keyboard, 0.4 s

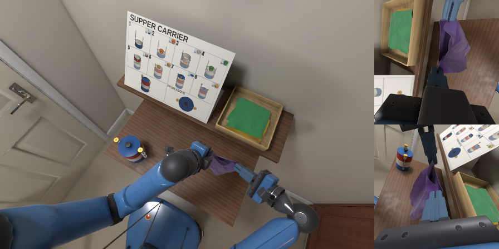R 197 655 116, -59 44 68, 38 -59 71, 2. L 86 647 172, 48 78 39, -38 59 -72, 2. Base. Camera 1037, 2 92 40, 100 -2 0

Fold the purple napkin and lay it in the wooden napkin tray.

R> d6 r42 i4 l3 L> d7 r41 w1 i5 l2
